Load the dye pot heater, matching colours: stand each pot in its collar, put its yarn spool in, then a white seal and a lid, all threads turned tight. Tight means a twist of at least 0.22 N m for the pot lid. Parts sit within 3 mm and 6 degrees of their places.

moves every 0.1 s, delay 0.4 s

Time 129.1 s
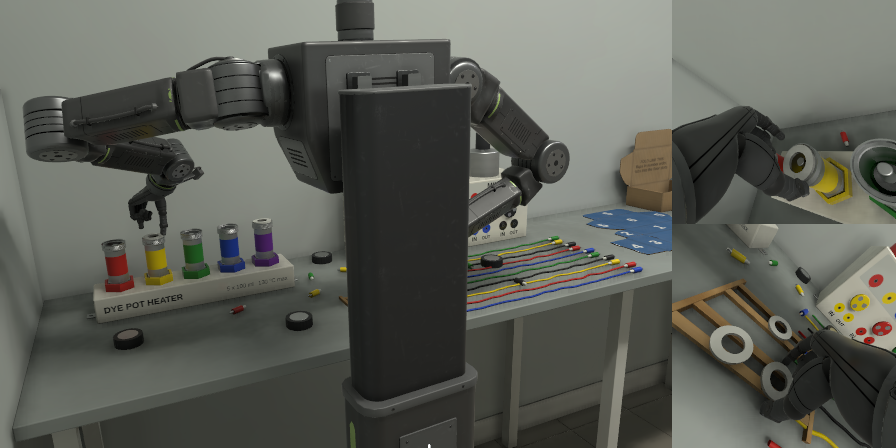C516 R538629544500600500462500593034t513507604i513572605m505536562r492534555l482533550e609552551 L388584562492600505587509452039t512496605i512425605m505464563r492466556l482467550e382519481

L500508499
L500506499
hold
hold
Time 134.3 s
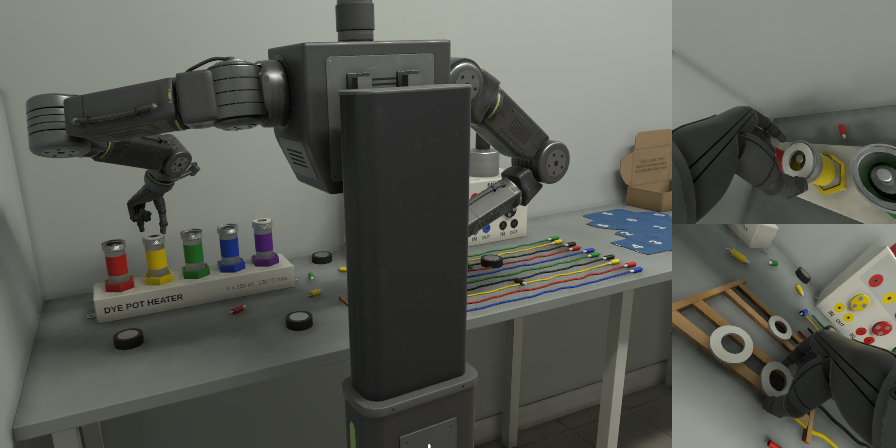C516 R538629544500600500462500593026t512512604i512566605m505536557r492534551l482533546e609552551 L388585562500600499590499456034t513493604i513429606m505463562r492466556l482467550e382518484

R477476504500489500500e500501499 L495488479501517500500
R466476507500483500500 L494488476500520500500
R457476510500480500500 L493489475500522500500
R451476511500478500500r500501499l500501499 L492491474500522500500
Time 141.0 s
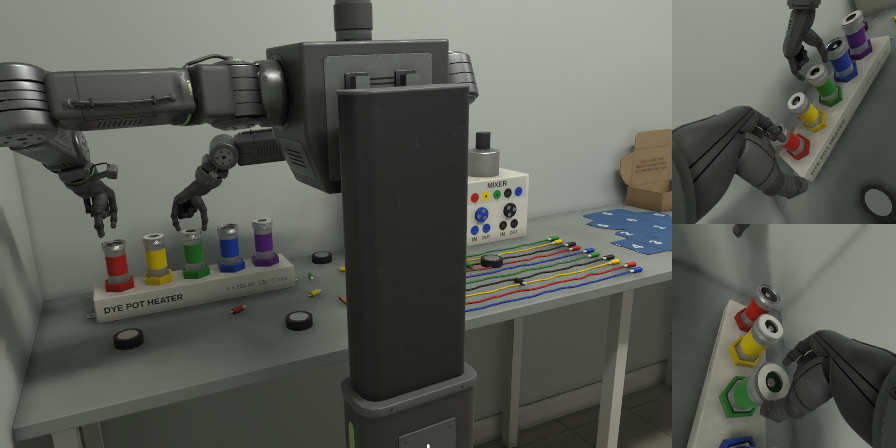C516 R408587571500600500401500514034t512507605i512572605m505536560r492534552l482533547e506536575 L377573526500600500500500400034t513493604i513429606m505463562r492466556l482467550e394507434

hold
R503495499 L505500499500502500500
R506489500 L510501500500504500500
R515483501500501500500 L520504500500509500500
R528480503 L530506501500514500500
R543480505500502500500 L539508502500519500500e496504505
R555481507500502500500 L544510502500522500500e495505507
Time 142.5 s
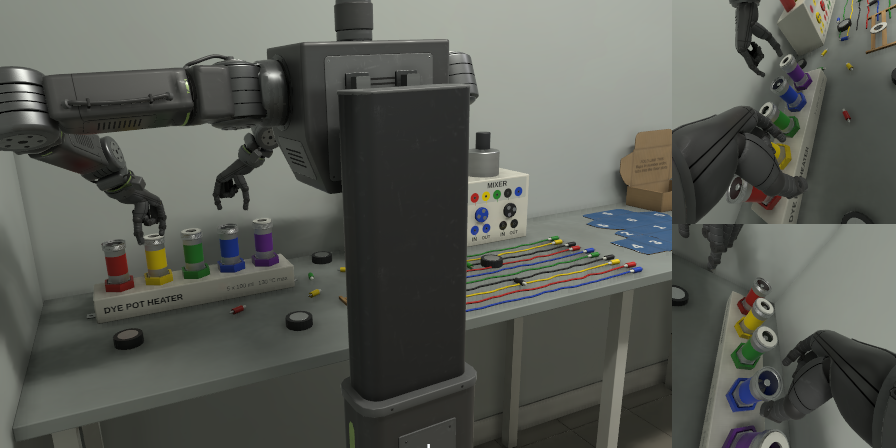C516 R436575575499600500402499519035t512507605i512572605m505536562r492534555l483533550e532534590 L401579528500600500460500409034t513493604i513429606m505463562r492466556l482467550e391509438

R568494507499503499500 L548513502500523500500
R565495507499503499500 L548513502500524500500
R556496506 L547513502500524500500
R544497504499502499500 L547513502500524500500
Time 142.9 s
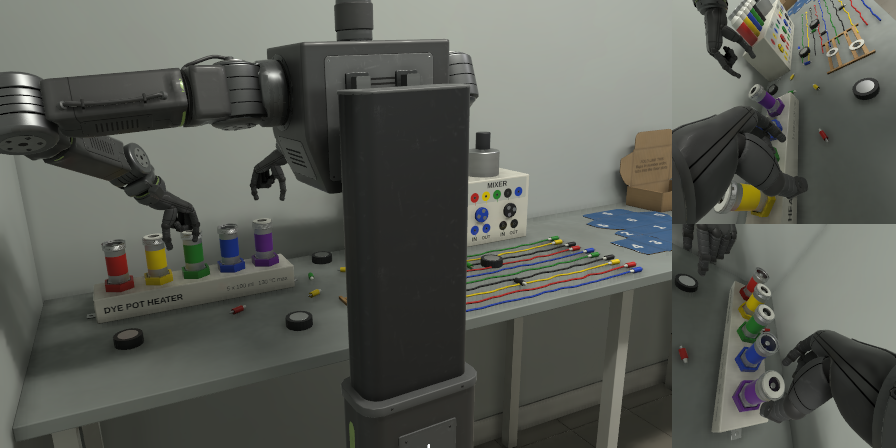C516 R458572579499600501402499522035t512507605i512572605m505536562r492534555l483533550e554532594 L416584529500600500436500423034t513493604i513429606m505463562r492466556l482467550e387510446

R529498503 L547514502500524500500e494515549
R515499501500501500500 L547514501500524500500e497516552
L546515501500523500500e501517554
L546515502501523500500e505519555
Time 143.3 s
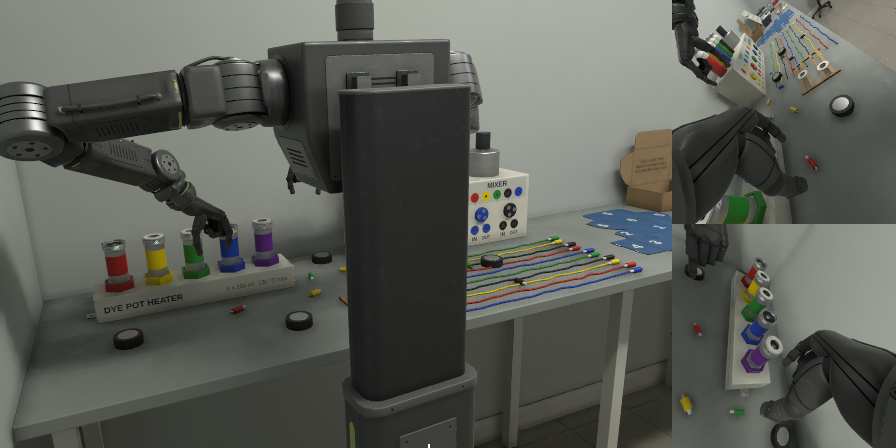C516 R479570582499600500403499525035t512507605i512572605m505536562r492534555l483533550e576529592 L432588530500600500417500444034t513493604i513429606m505463562r492466556l482467550e384514458

L547515502500523499500e509520557
L547516501500524499500e514521558
L547515501500524499500
L547516502501524500500
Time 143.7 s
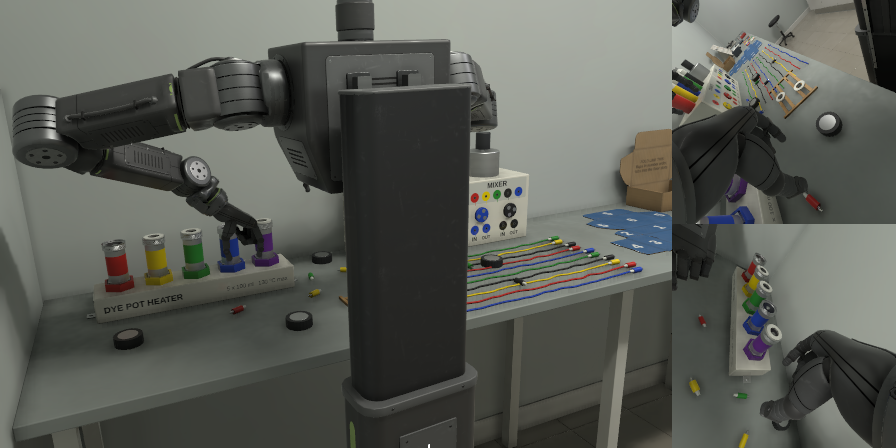C516 R487569583500600500404500527035t512507605i512572605m505536562r492534555l483533550e584527589 L446593531500600500406500466034t513493604i513429606m505463562r492466556l482467550e382520475

L547516501501523500500
L547517501500523500500
L546517501500523500500
L547517501500524500500
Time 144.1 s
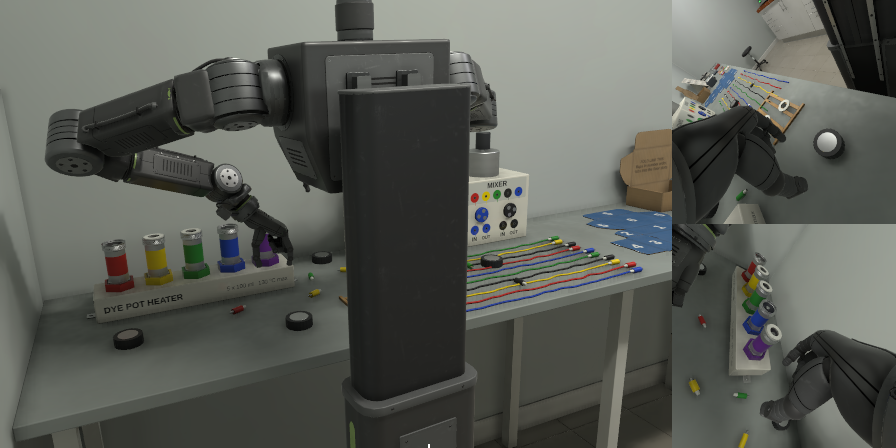C516 R487569583500600500404500527035t512507605i512572605m505536562r492534555l483533550e584527589 L463599533500600500400500496034t513493604i513429606m505463562r492466556l482467550e385527494

L546517502501524500500e544518546
L547517501500524499500e548517543
L546517501500523499500
L546517501500523499500
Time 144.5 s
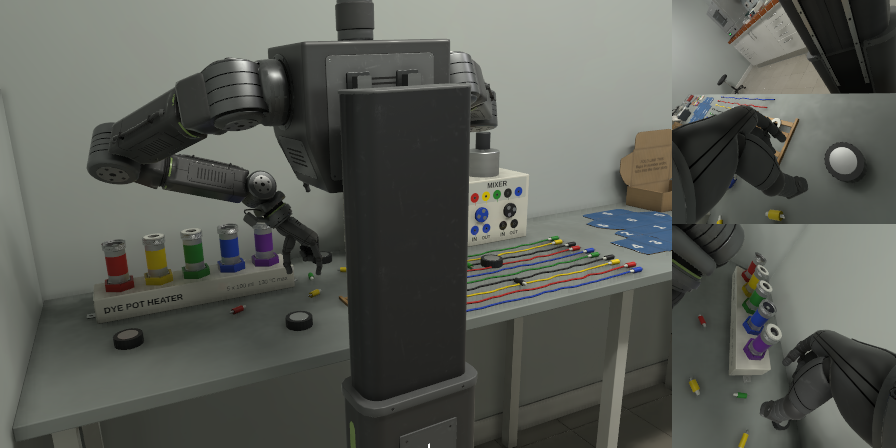C516 R487569583500600500404500527035t512507605i512572605m505536562r492534555l483533550e584527589 L479605534500600499403500524034t513493604i513429606m505463562r492466556l482467550e395535513

L546518502501523500500
L546518501501523500500
L545518501501523500500
L543517501501522499500e558520510
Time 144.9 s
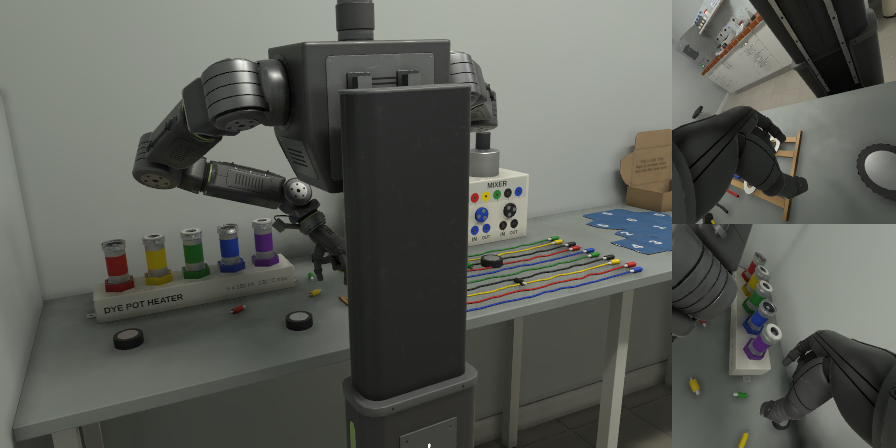C516 R487569583500600500404500527035t512507605i512572605m505536562r492534555l483533550e584527589 L495611535500600499413501550034t513493604i513429606m505463562r492466556l482467550e411541528

L538515501501519499500e551523501
L529512500501515499500e540523494
L518508499501510500500e527518493
L509504499
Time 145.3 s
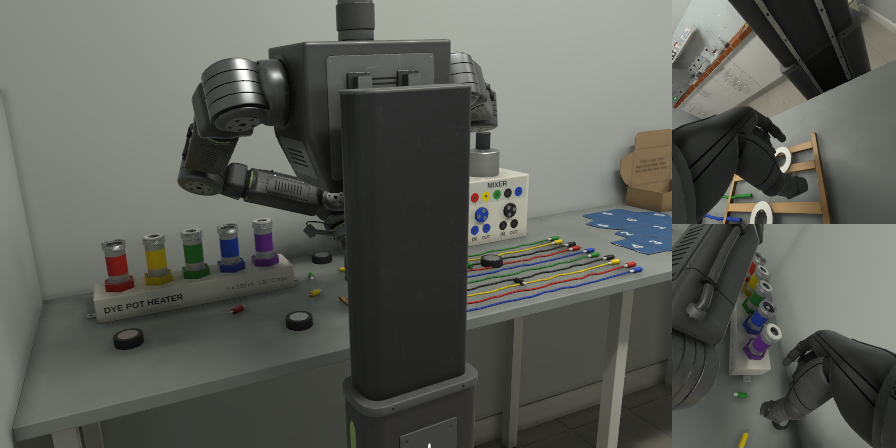C516 R487569583500600500404500527035t512507605i512572605m505536562r492534555l483533550e584527589 L508617537500600499428500569034t513493604i513429606m505463562r492466556l482467550e430547537

hold
hold
L499499499500500500500
hold
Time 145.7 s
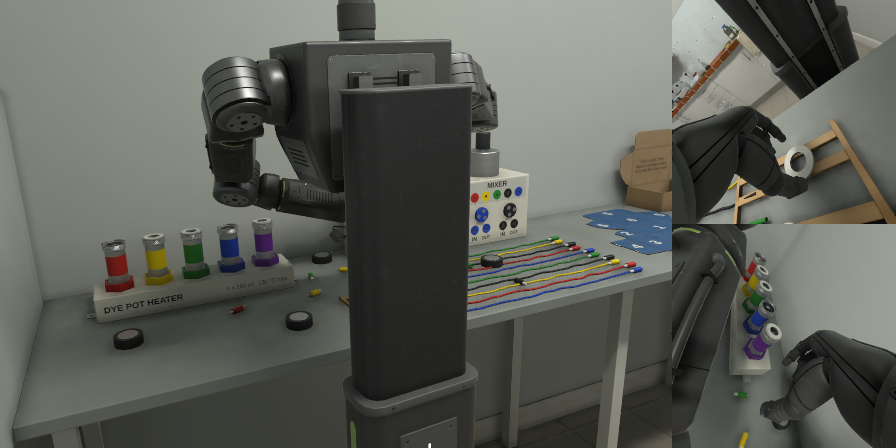C516 R487569583500600500404500527035t512507605i512572605m505536562r492534555l483533550e584527589 L522622538500600499446501584034t513493604i513429606m505463562r492466556l482467550e445555537

hold
hold
hold
L499500498
R497500498 L498500498
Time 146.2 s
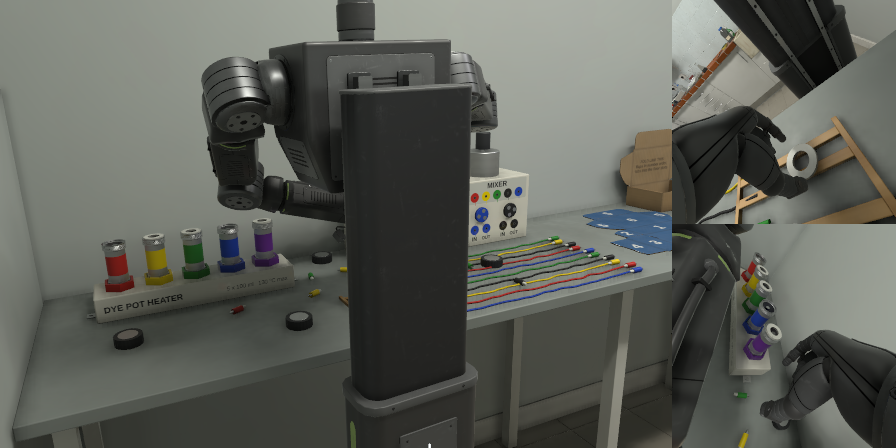C516 R487569583500600500404500527035t512507605i512572605m505536562r492534555l483533550e584527589 L522623538500600500447500585034t513493604i513429606m505463562r492466556l482467550e446556537

hold
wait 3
L500503499
L500507499e502507494
L499511499e503511491
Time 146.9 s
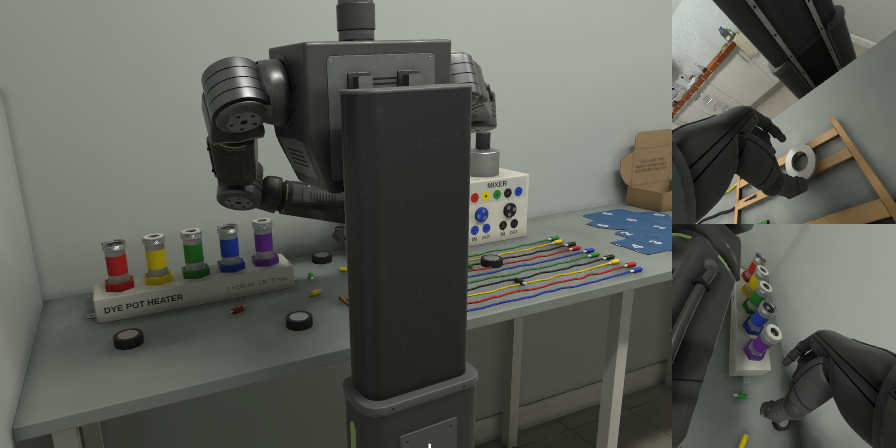C516 R486570583500600500404500527035t512507605i512572605m505536562r492534555l483533550e583528589 L522623538500600500447500585034t513493604i513429606m505463562r492466556l482467550e446556537

L499513498e503513489
L499512499e503512490
L500510499e503510491
Le502507494
hold
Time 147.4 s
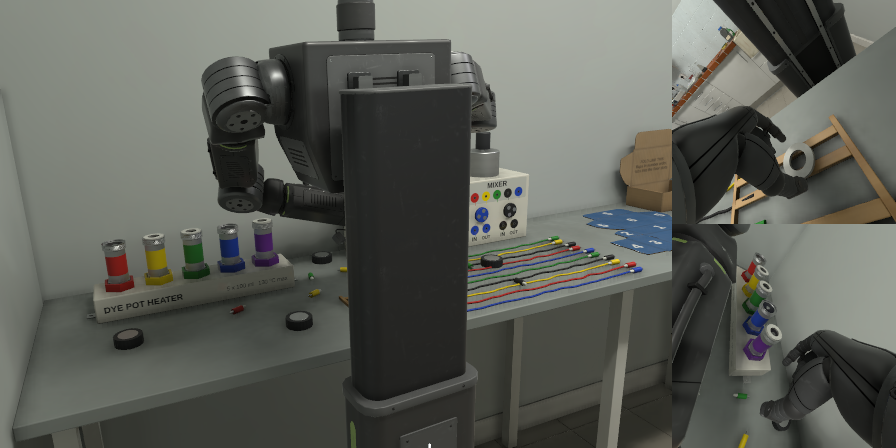C516 R486569583500600500404500527035t512507605i512572605m505536562r492534555l483533550e583528589 L522625538500600500447501585034t513493604i513429606m505463562r492466556l482467550e447557535

hold
hold
Lt500497500i500501500
Lt500494500i500507500
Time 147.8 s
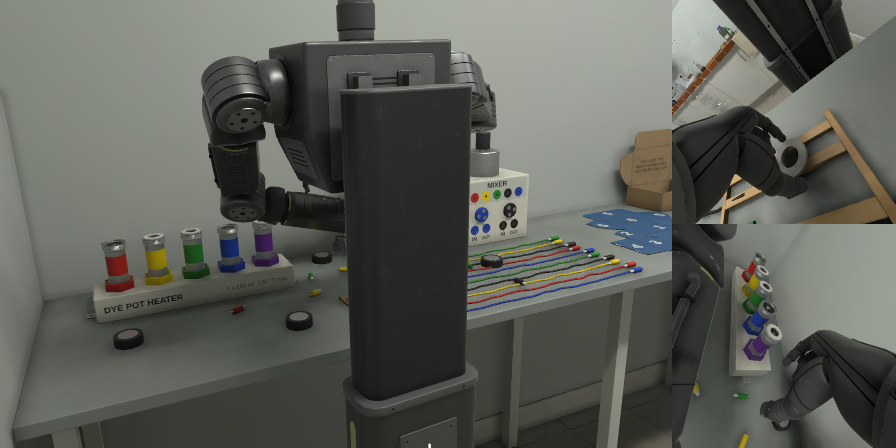C516 R486569583500600500404500527035t512507605i512572605m505536562r492534555l483533550e583528589 L522628538500600500447501585034t513493604i513429606m505463562r492466556l482467550e448561532

Li500510500
Lt500495500i500504500
Lt500499500
Lt500494500i500505499m500500499r500500499l500500499
Lt500489499i501511498m500500497r500500497l500500498
Lt500488499i501513498l501500498
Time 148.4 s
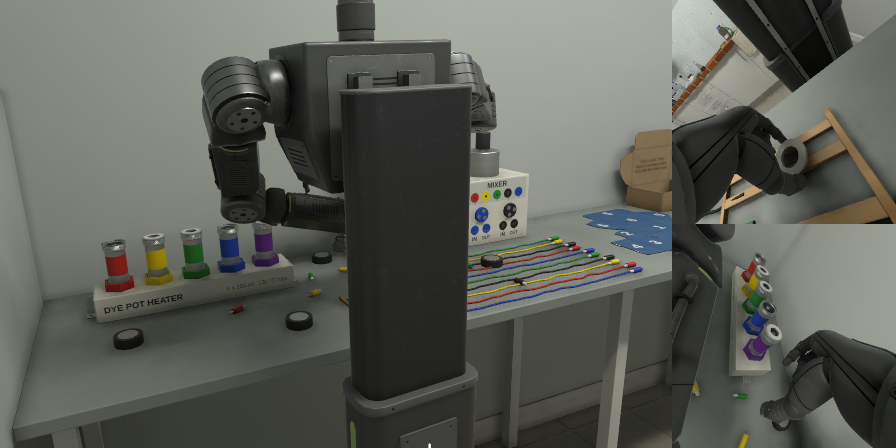C516 R486569583500600500404500527035t512507605i512572605m505536562r492534555l483533550e583528589 L522628538500600500447500585028t513489604i513434606m505463562r492466556l482467550e448561532

L499498498t501486498i502513498m500500497l501500498
L498492498500499500500m500500497r500500498l501500498e496501498
L495485499500498500500r500500498e490499499
L487479500501495500500m500500497r500500498l500500498e479494501
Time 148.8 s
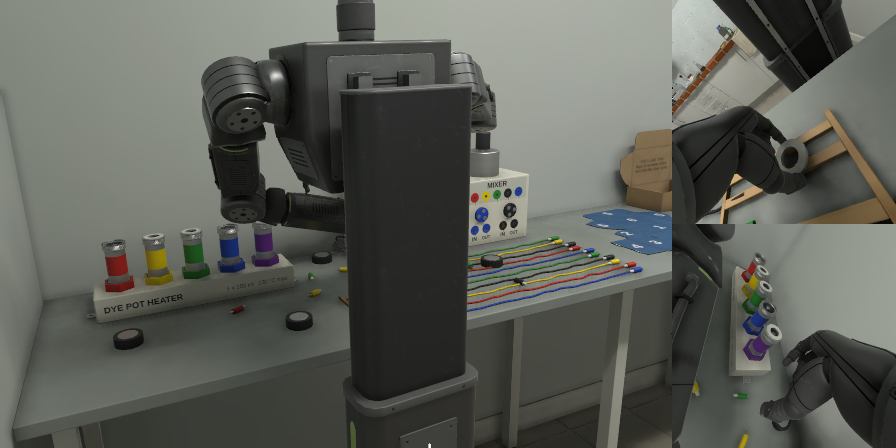C516 R486570583500600500404500527035t512507605i512572605m505536562r492534555l483533550e583528589 L522628538500600500447500585027t513488605i512435605m505463561r492466554l482467549e448561532

L477476502501491500500e467488502
L464476504500486500500m500500497r500500498l500500498e452486497
L453477505500481500500
L445478506500478500500
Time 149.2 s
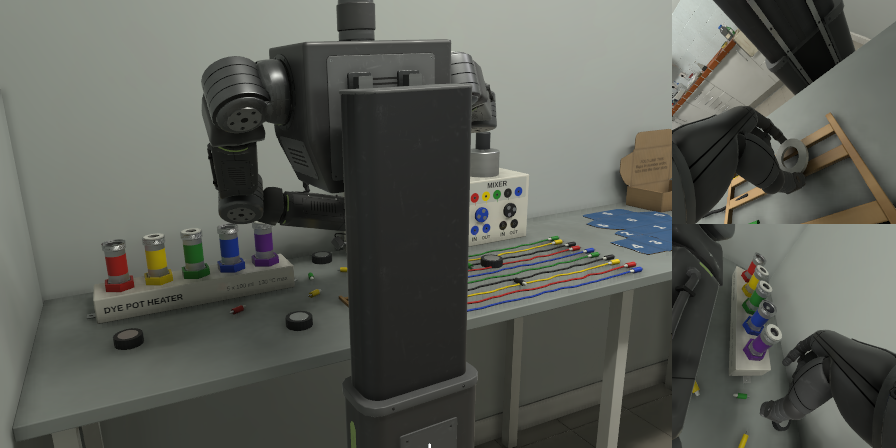C516 R486570583499600500404500527035t512507605i512572605m505536562r492534555l483533550e583528589 L521625538500600500446500584026t513488605i513435605m505463557r492466552l483467547e446561532

R500500498 L442478506500477500500m500499498r500499498l500499498
R504504495500503500500 L441478506499477500500
R509511492500506500500 L442478506499476500500
R516522487500512499500e511510492 L442478507499476500500
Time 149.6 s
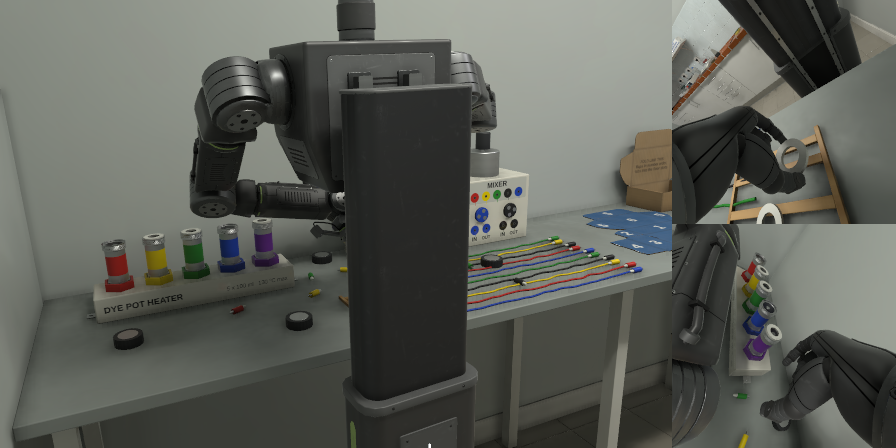C516 R486570583499600500404500527035t512507605i512572605m505536562r492534555l483533550e583528589 L509618539500600501432500574026t513488605i513435605m505463554r492467550l482467545e432557530

R522531483500517499500 L442479507500476501500t502487498r499499499l500499500
R528538479500521500500 L442480506500477501500
R530542477500523500500 L442480506500477501500
R532544476500523500500 L442480507500477500500e465472458
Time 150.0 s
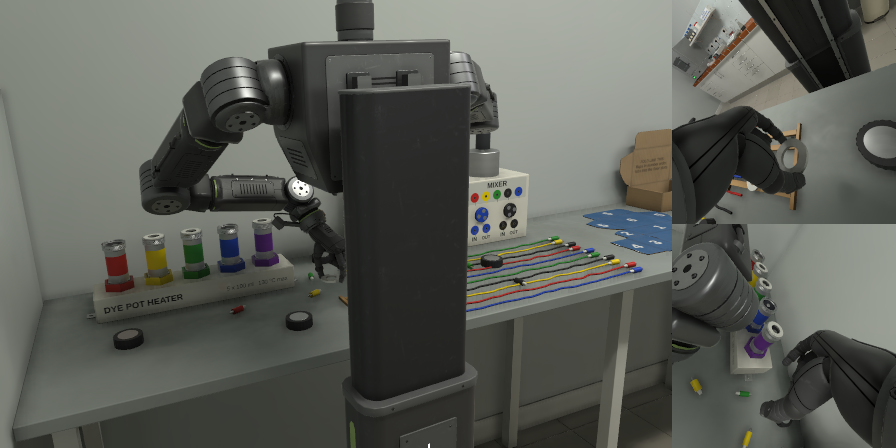C516 R487571582499600500404500529035t512507605i512572605m505536562r492534555l483533550e584528589 L492611541501600500417500556026t513488605i513435605m505462553r492466548l482466543e411552520

R532545476501524500500 L442480507500476500500
R532547476501524499500 L442481507500476500500
R531548477501524499500 L443482507500477500500
R531549476500524500500e509524475 L443482506499477500500
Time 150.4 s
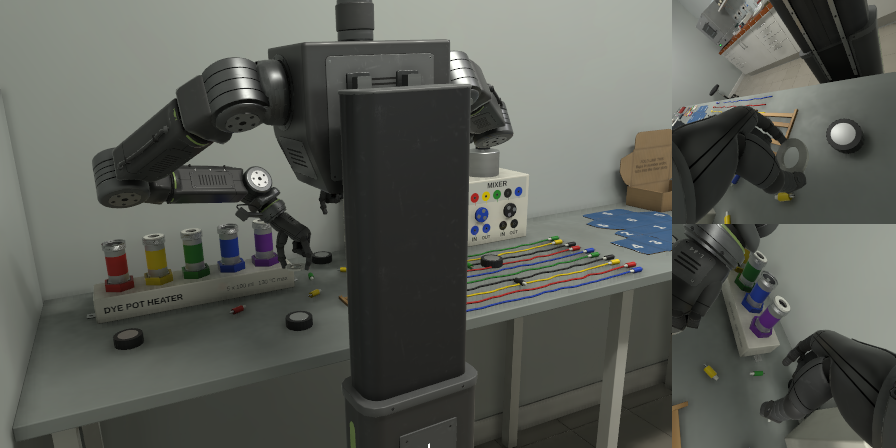C516 R497585576500600499415500552035t512507605i512572605m505536562r492534555l483533550e590535583 L470603543500600501404500527027t514488605i513435605m505462553r491465547l482465543e396545506

R532549477500523500500 L443482507499477501500
R531548477500523500500 L442482507500476501500
R529545479500521499500 L442483507500477501500
R524537482500517499500 L443483506500477500500
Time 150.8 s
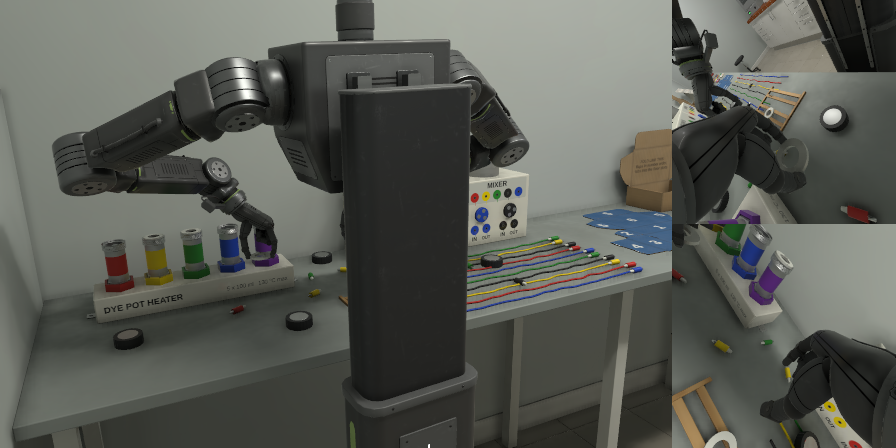C516 R507599569500600500430500572035t512507605i512572605m505536562r492534555l483533550e596544574 L453597545500600501400500503027t514488605i513435605m505462553r491465547l482465543e387535490

R518528487501513500500 L443484506500477500500
R510516493 L443484507500476500500
L443485507500476501500
L443485507500476501500
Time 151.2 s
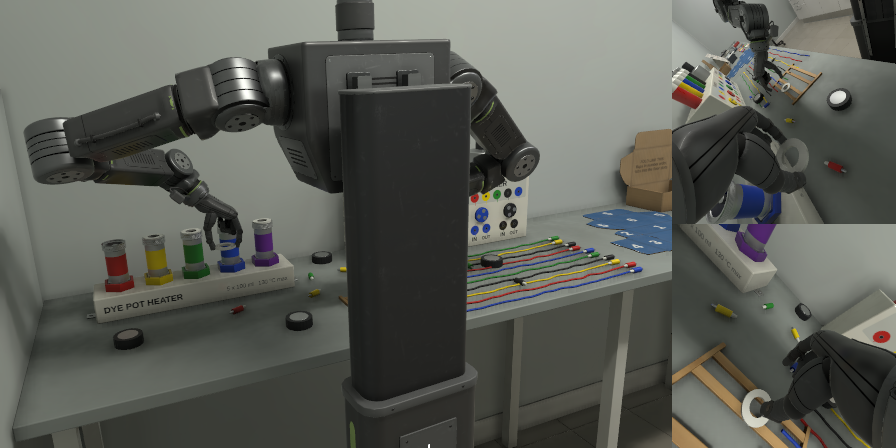C516 R518617561500600499454501589035t512507605i512572605m505536562r492534555l483533550e599552566 L430591547500600500404500473027t514488605i513435605m505462553r491465547l482465543e383528478

R501500500 L443485507500477501500
L443487507500477501500
L444490507500477500500
L444494506500477501500
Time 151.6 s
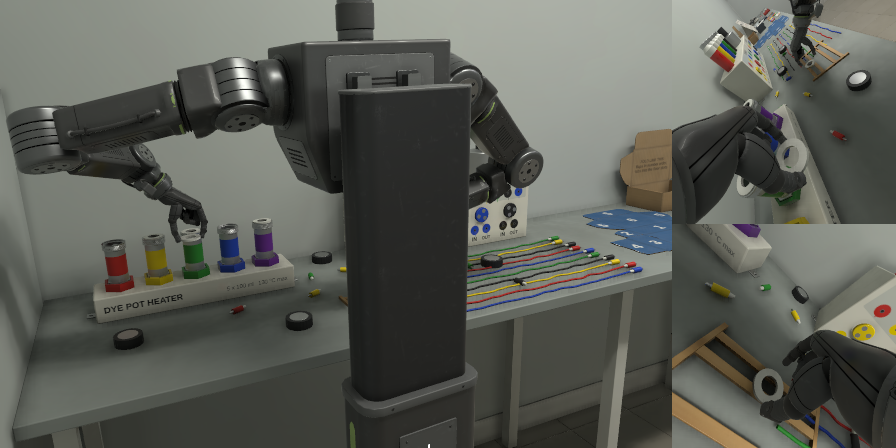C516 R522623559500600500462500593035t512507605i512572605m505536562r492534555l483533550e599555562 L413586549500600500413500450027t514488605i513435605m505462553r491465547l482465543e383522469

L444499506500477501500
L446503506500477501500e499498504
L450506506501479501500
L460508505501483501500
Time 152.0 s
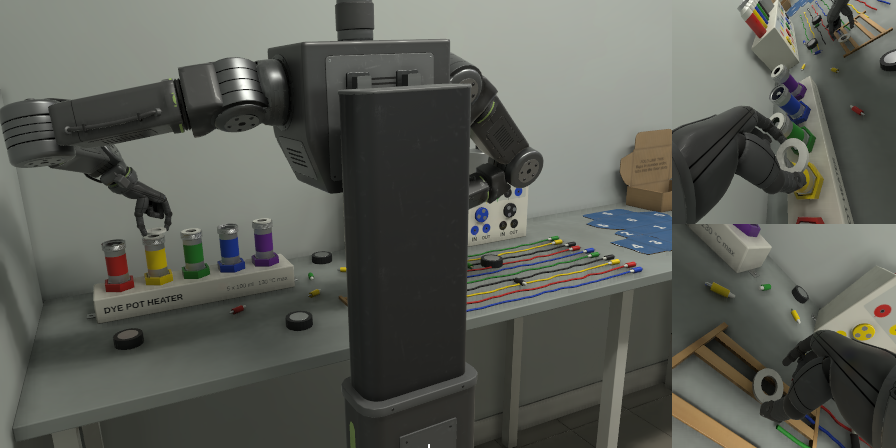C516 R522623559500600500462500593035t512507605i512572605m505536562r492534555l483533550e599555562 L391582551500600499432500426027t514488605i513435605m505462553r491465547l482465543e383519465

L472509503500488501500
L485507502500493501500
hold
hold
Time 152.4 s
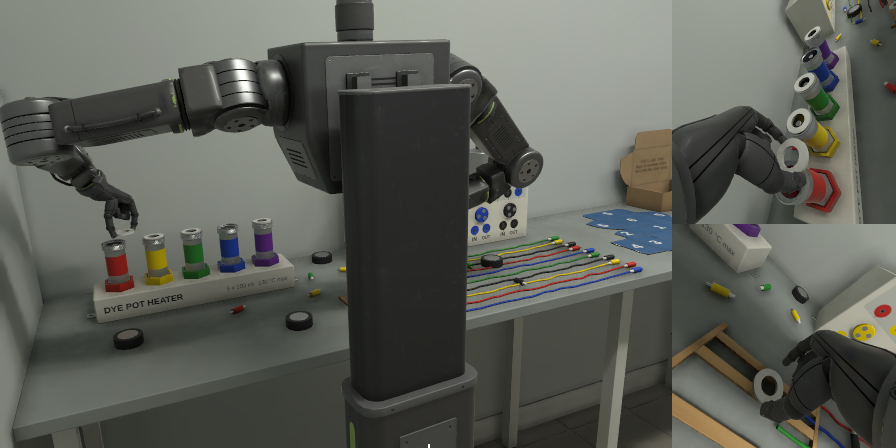C516 R522623559500600500462500593035t512507605i512572605m505536562r492534555l483533550e599555562 L373583553500600500454500411027t514488605i513435605m505462553r491465547l482465543e382519466

hold
hold
hold
hold
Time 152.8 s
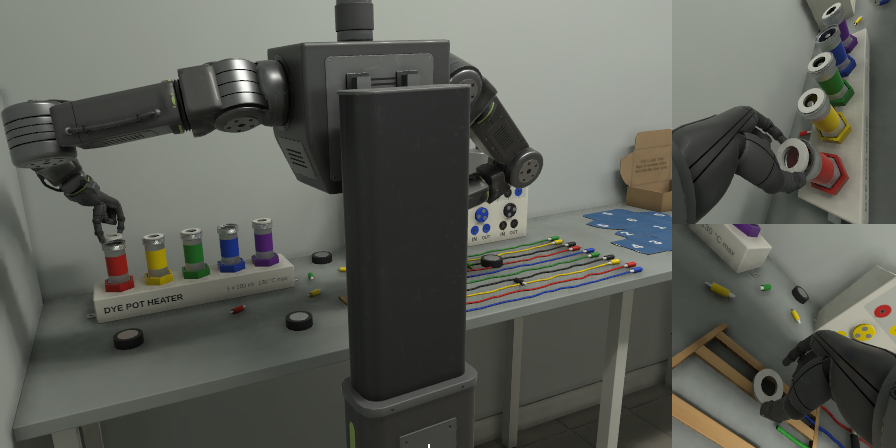C516 R522623559500600500462500593035t512507605i512572605m505536562r492534555l483533550e599555562 L367585553500600500461500408027t514488605i513435605m505462553r491465547l482465543e382520467

R502500500 L503499500
hold
hold
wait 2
R501503500 L501501500
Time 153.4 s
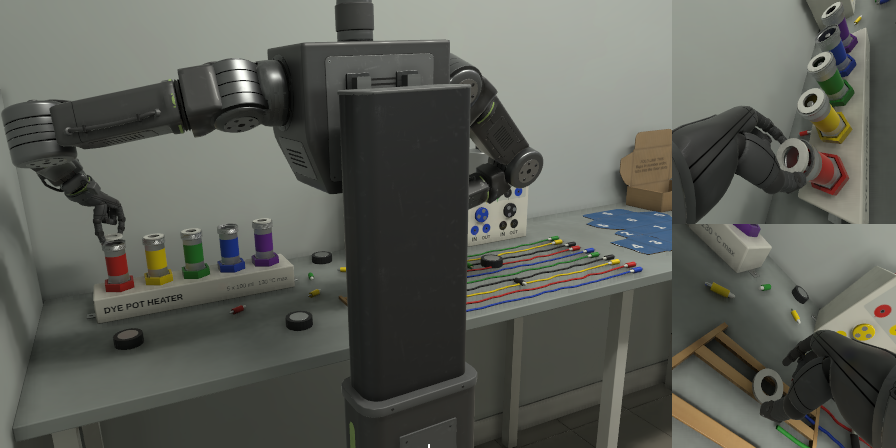C516 R522623559500600500462500593035t512507605i512572605m505536562r492534555l483533550e599555562 L367585554500600500461500408027t514488605i513435605m505462553r491465547l482465543e382520467

R501507500499501500500 L501503501t500487498r500499499
R501511500 L501504501
R501513500 L501504500
R501512500
R501510499
R501506499
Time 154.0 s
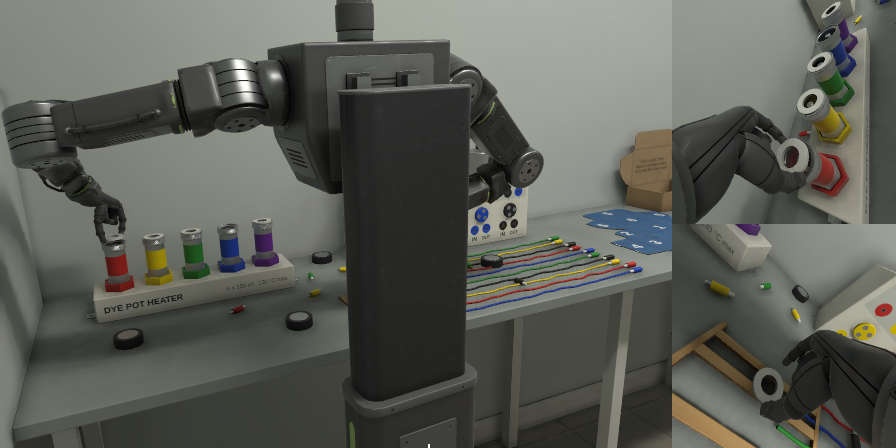C516 R522624559500600500462500593035t512507605i512572605m505536562r492534555l483533550e599555561 L367586554499600500461500408027t514488605i513435605m505462553r491465547l482465543e382520468

hold
hold
L501499500
hold
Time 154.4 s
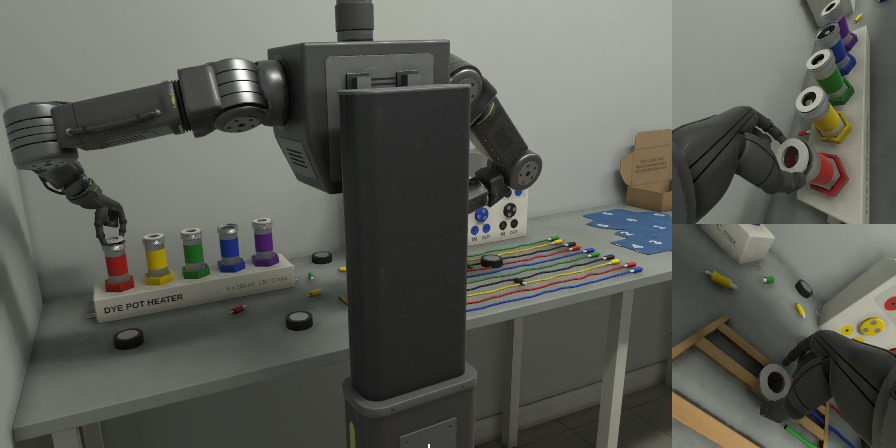C516 R522628560500600499463501593035t512507605i512572605m505536562r492534555l483533550e599557561 L367587554499600500461500408027t513488605i513435605m505462553r491464547l482465543e382520468

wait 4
L501499500t500493499i500506499
Lt499500500i500501500
Lt500501500i500499500
Lt500502500i500499500
Lt500502500i500498500
Lt500503500i500497500
Lt500504500i500495500m500501504r500501503l500500501
